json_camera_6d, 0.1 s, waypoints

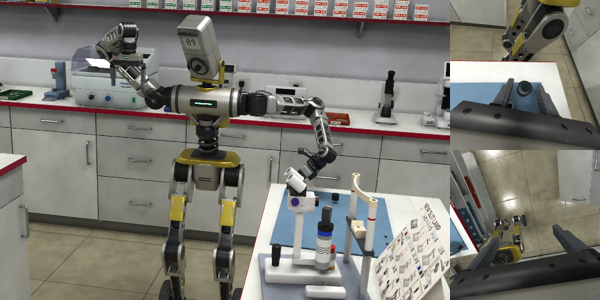R -384 -263 2155, -4 96 28, -99 -8 14, 110. L 291 138 2389, -67 57 47, 41 -24 88, 46. Base. Camera 846, 4 -96 -28
{"right": {"position": [-0.384, -0.263, 2.155], "rotation": [-0.159, 0.268, -0.950, -0.987, -0.081, 0.142], "gripper": 0.110}, "left": {"position": [0.291, 0.138, 2.389], "rotation": [-0.617, -0.784, 0.071, 0.407, -0.241, 0.881], "gripper": 0.046}, "base": [0.000, 0.000, 0.000]}

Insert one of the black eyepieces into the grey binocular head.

{"right": {"position": [-0.384, -0.263, 2.154], "rotation": [-0.159, 0.268, -0.950, -0.987, -0.081, 0.142], "gripper": 0.110}, "left": {"position": [0.291, 0.152, 2.393], "rotation": [-0.618, -0.783, 0.071, 0.408, -0.242, 0.880], "gripper": 0.046}, "base": [0.001, 0.000, 0.000]}
